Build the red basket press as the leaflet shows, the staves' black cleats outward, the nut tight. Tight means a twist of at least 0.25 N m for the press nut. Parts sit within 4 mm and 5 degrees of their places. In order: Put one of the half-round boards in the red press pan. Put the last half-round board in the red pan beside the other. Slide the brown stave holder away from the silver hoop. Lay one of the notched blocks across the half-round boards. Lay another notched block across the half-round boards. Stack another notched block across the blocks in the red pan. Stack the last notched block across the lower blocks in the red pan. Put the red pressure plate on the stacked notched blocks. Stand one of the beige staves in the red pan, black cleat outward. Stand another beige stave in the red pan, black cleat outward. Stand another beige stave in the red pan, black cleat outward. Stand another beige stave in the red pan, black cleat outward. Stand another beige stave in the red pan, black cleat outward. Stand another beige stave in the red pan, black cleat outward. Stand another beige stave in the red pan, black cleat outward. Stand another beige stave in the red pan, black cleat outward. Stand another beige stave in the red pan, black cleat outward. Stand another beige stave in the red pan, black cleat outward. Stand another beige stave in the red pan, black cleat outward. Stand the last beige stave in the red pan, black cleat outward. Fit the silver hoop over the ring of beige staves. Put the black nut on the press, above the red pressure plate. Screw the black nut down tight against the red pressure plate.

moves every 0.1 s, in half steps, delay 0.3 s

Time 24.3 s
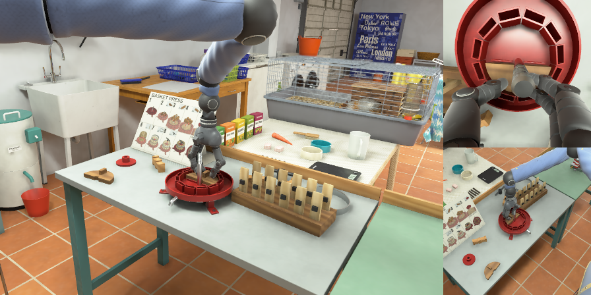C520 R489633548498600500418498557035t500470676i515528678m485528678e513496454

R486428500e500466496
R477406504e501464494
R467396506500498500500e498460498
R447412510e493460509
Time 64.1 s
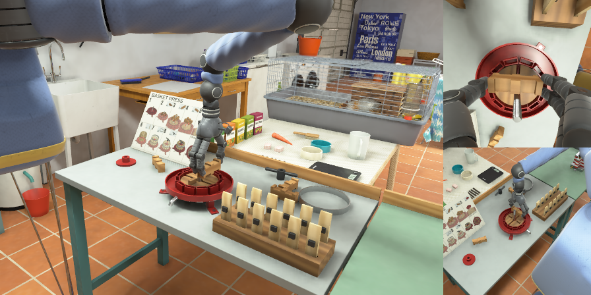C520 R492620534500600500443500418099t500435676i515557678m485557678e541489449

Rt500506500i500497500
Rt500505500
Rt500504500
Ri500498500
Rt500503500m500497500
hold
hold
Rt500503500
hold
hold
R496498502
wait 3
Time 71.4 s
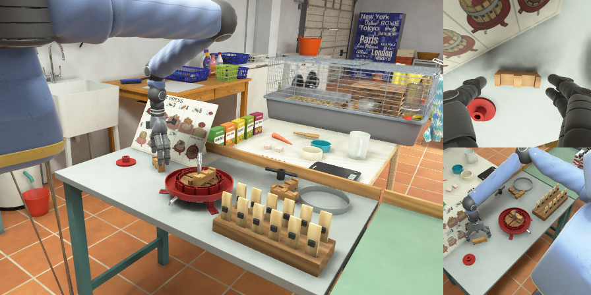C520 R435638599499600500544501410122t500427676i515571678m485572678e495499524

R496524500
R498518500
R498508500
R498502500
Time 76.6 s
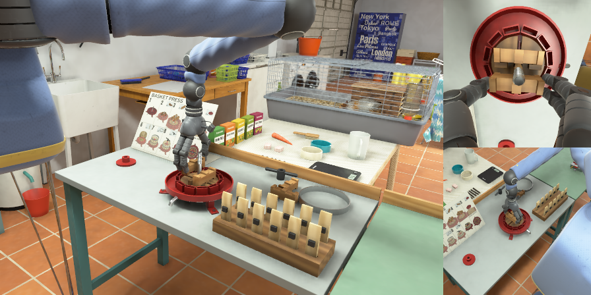C520 R478622544500600501443501418098t500439677i515559678m485559678e537493464

R500526498
R498522498
R498510498
R498504500
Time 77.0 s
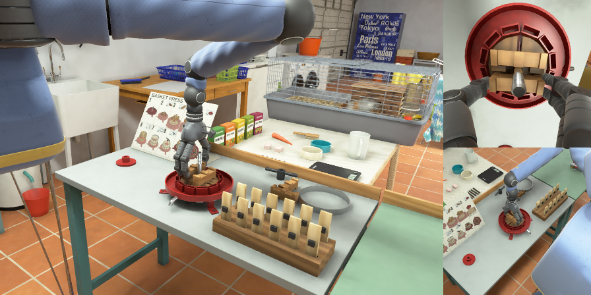C520 R478628543500600501443501418098t500439677i515559678m485559678e537496464

R498502500502500498500t500506500i500496501
R498502500m500495500
Rt500505500i500497501
Rt500504500m500497500
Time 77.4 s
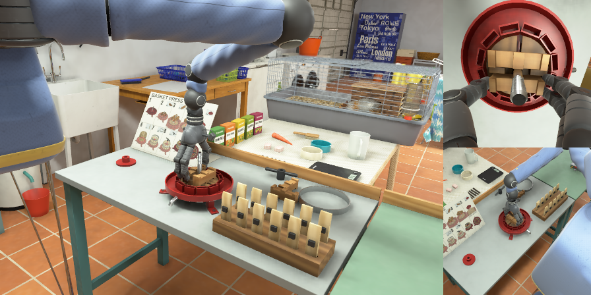C520 R478630543499600500443500418098t500439677i515559677m485559678e537498465

Rt500501500i500499500m500499500
Rt500499500i500501500m500501500
Rt500498500i500502500m500502500
Rt500497500i500504500m500504500
Rt500496500i500505500m500505500
Rt500490500i500513501m500511500
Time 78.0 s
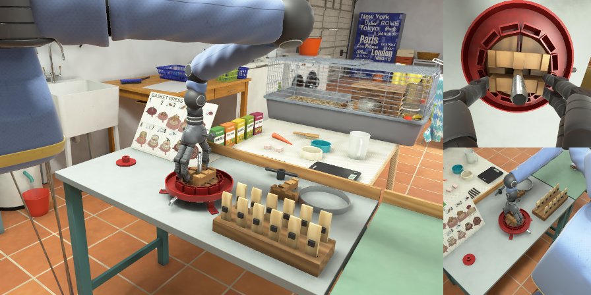C520 R478630543500600500443500418100t500437676i515559677m485559678e537498465

Rt500492500i500512501
Ri500509501
Ri500501500
hold
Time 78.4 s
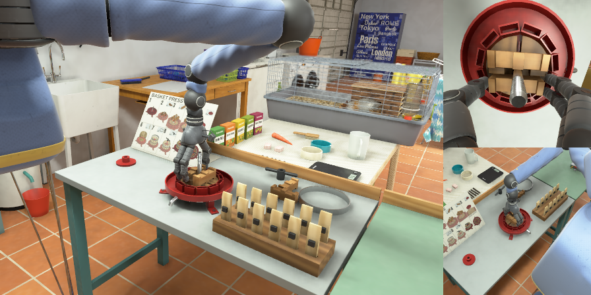C520 R478630543500600501443500418110t500433677i515566677m485565678e537499464

hold
Ri500499500
R498492500
R500482500500498500500
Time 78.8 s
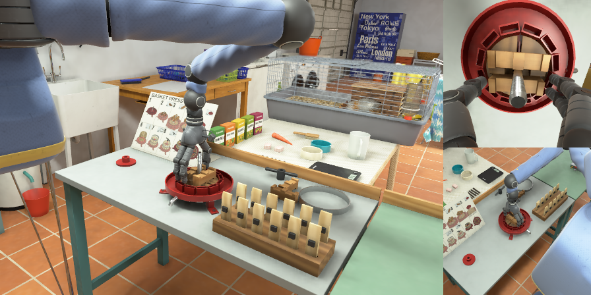C520 R478630543500600501443501418122t500427677i515572678m485571678e537499464

R510466499500494500500e503474488
R525454497500486500500e506460479
R553456494498472500500
R583468493498458500500
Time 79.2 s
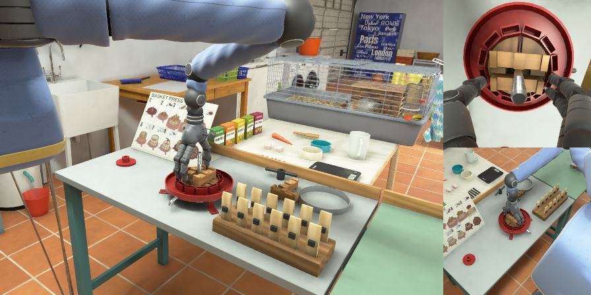C520 R479628543500600501444501417122t500427677i515572678m485571678e537498464

R606490491500446500500
R618504491500440500500
R618514489500438500500
R618514491500438500500e505486468
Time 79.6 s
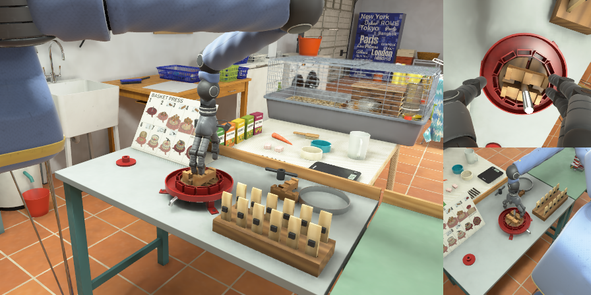C520 R493620542500600501466501406122t500427677i515572678m485571678e539489457

R620514491500438500500
R620512491500438498500
R620512491500438498500
R618516489500438498500
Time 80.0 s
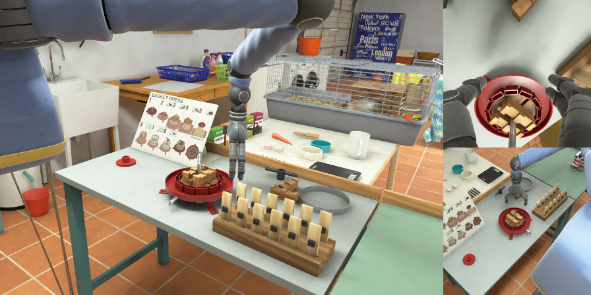C520 R519624540499600500511501401122t500427677i515572678m485571678e541486448

R616518490502438498500e502514496
R608518490502442498500e502524500
R585522491500454498500e501528506
R559522494500468498500
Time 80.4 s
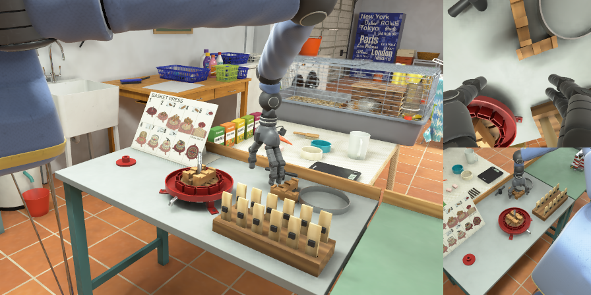C520 R545628539499600500553501415122t500427677i515572678m485571678e542485445

R530516499500482498500
R508510499
R500502500500498498500
hold
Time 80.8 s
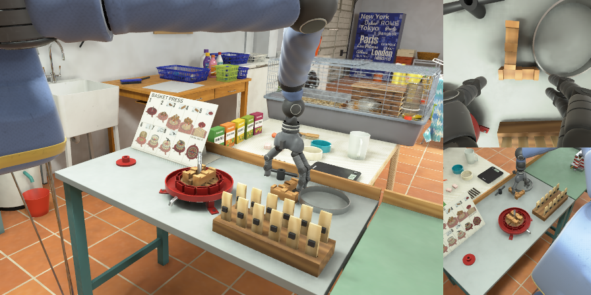C520 R562633537499600500576501435122t500427677i515572678m485571678e542488445

hold
hold
hold
R496502502
R496508504500498500500
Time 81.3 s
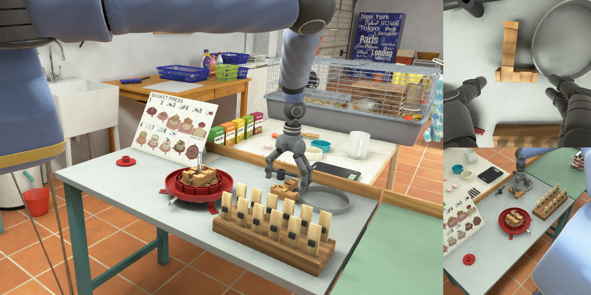C520 R563634537499600500577501437122t500427677i515572678m485571678e542489446

R496512504
R496512504500498500500
R496512502
R498512500
R498518500
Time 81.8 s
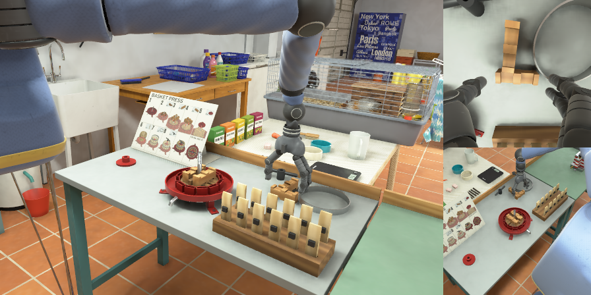C520 R563636538499600500578501438122t500427677i515572678m485571678e542490447

R496522500
R496522500
R498516500
R498508500
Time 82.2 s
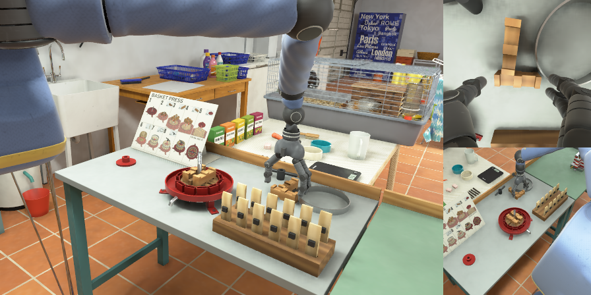C520 R562640538499600500578501438122t500427677i515572678m485571678e542493448

hold
hold
hold
Rt500508500i500491500m500492500
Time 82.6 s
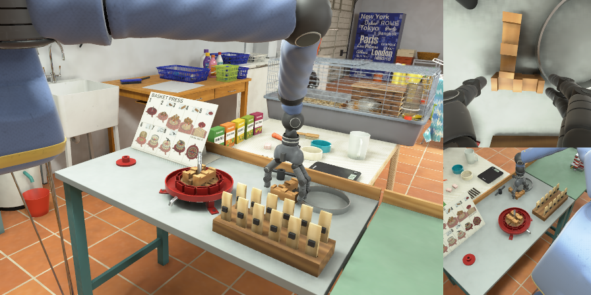C520 R562644538499600500578501438122t500427677i515572678m485571678e541496449

Rt500512500i500488500m500488500
Ri500488500m500488500
Rt500507500i500499500m500495500
Rt500494500i500498500
Rt500501501i500494501m500494500
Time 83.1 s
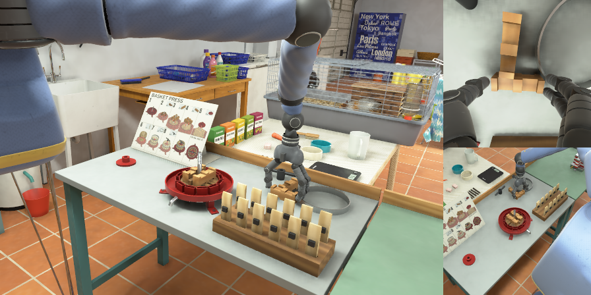C520 R563644538499600500578501438107t500435677i515565678m485563678e541496449

Rt500510501i500487501m500488500
Rt500521500i500480500m500482500
R496498500
Rt500520499i500483499m500480499
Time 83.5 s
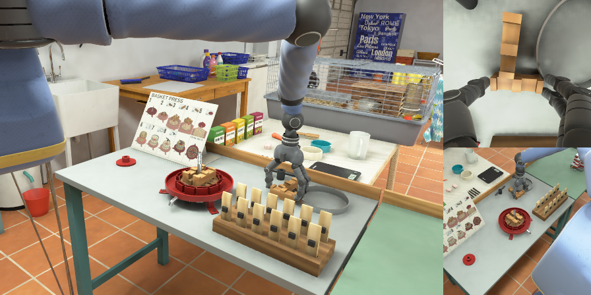C520 R562644538499600500578501438103t500436677i515562678m485559678e541495449

R496496500t500518499i500485499m500482499
R496492500t500516499i500487499m500485499
R498476500t500512500i500491500m500488500
R498450500t500508500i500494500m500491500
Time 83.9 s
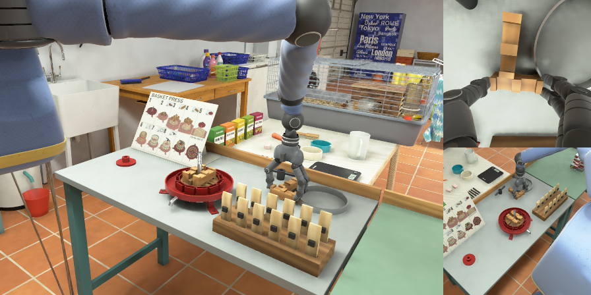C520 R562644538499600500578501438096t500439677i515557678m485557678e541495449

R492424501t500506500i500496500m500493500
R482406502t500504500i500497500m500494500
R459410508498498502500t500503500i500499500m500496500
R428426512t500502500e493456511
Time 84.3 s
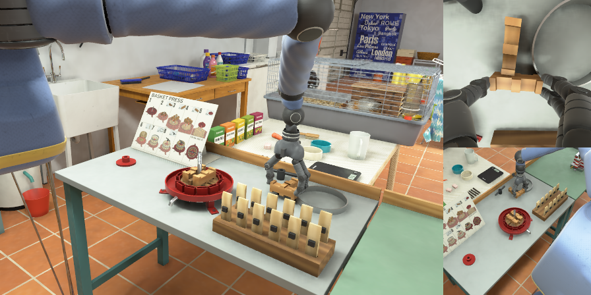C520 R562637538499600500578501438097t500437677i515557678m485557678e542493448

R402450517494498503500t500502500m500497500e491468523
R383464520493498505500t500502500i500499500
R375472523493496505500t500502500
R373476520493496505500
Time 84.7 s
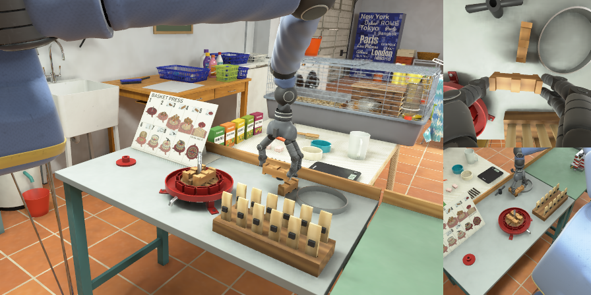C520 R552621540499600499579501439099t500436677i515557678m485557678e542482445

R373476520493498507500t500504500m500496500
R371476522495498508500
R375478521495498506500t500506501i500497500m500495500e484496551
R377480521493498505500e482494556
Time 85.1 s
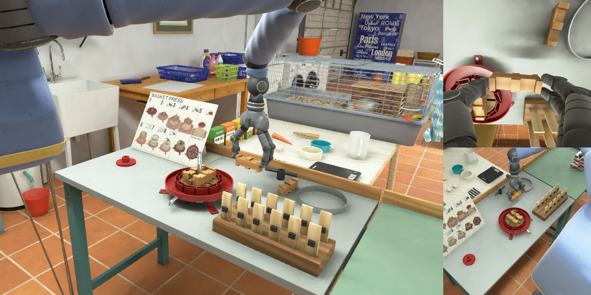C520 R526615543496600495580500440099t500436676i515557678m485557678e540478451

R391486518493498505500e482500554
R414498515495498506500t500505500m500494500
R445504510498498504500
R474508503
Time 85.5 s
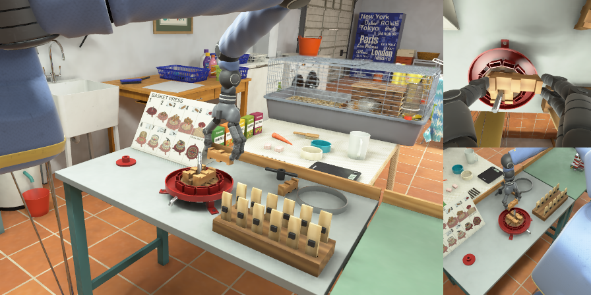C520 R500611547493599491581501441098t500436677i515557678m485557678e536476461

R490504499
hold
R496498500
Rm500495500
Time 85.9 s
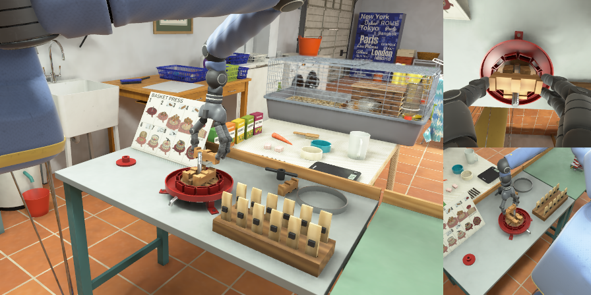C520 R490613549491599489582501442098t500436677i515557678m485557678e534477468

Rt500504500
Ri500498500
hold
hold
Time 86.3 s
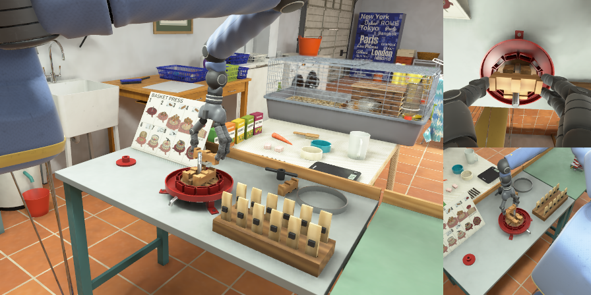C520 R490613549491599489582502442098t500436677i515557678m485557678e534478468

R495502493
R489506487500498500500
R488512485
R489514487
R491514491498500500500
R494510497
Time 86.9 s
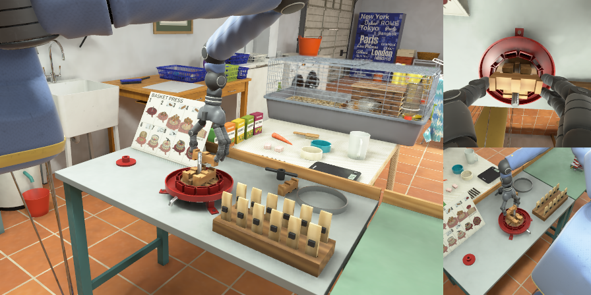C520 R489614547491599489582502443099t500436677i515557678m485557678e534479467

R496504500
hold
hold
hold
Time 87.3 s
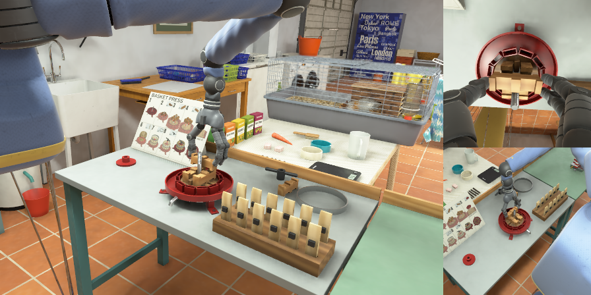C520 R488617546491599488582501443099t500436677i515557678m485557678e535481468

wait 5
R496502500
R496508500500498502500
R496510500
R498510502500500500500
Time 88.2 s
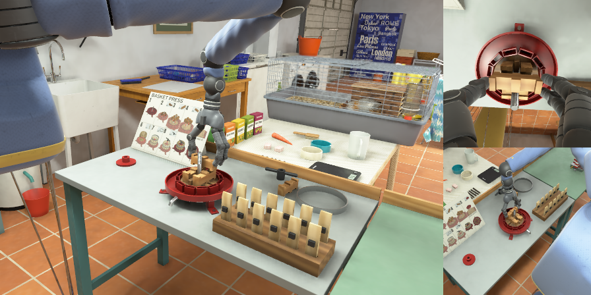C520 R488617546491599488582501443099t500436677i515557678m485557678e535481468

R498506504
R500500504
R498498500507500495500
R494500495513500489500
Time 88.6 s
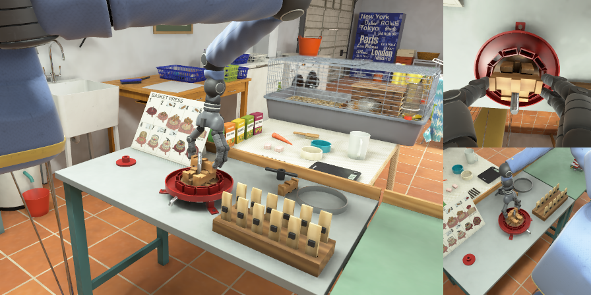C520 R488620546490599488583502444099t500436677i515557678m485557678e535483468

R493504491517500488500
R493504493515500490500
R494504495
R494502497
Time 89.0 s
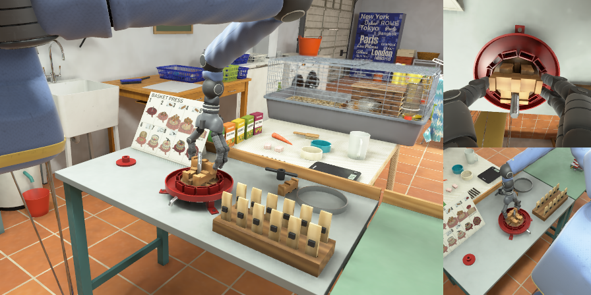C520 R488621546493600493583501444099t500436677i515557678m485557678e535483466

R496502500
hold
hold
hold
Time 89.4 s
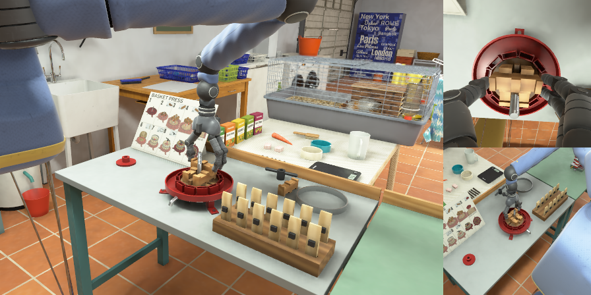C520 R488622545498600499583501444099t500436677i515557678m485557678e537484463

Rt500502500i500499500m500498500
Rt500501500i500501500m500501500
Rt500499500i500502500m500502500
Rt500497500i500503500m500503500
Rt500496500i500504500m500504500
Rt500493500i500509500m500509500
Rt500492500i500512500m500512500
Rt500495500
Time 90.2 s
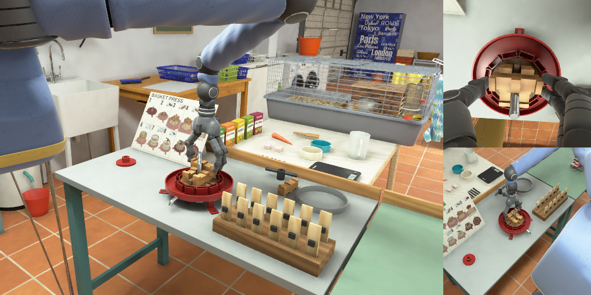C520 R488622545498600499583502444102t500435676i515559678m485559678e537484463

hold
hold
hold
hold
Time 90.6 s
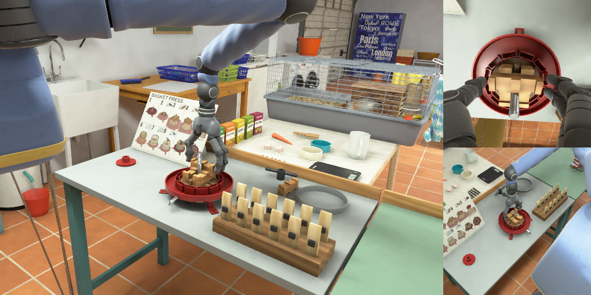C520 R488622545498600499583502444120t500427676i515570678m485569678e537484463

R498494502
R498488502
R502476500500504500500e501484492
R512460499500510500500
R536458502500524498500
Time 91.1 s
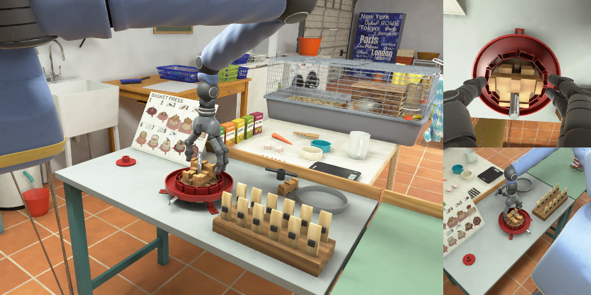C520 R488622545498600499583502444122t500427676i515571678m485571678e537484463

R566472507500542498500
R592494508500556500500
R608514510500564500500
R616524511500570498500e511528473
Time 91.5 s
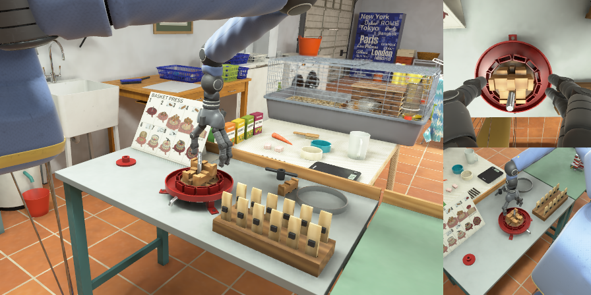C520 R493615545498600500575501433122t500427676i515571678m485571678e537479460

R617526513500572498500e508532483
R613524512500572496500
R616526511500572496500
R616526511500572496500
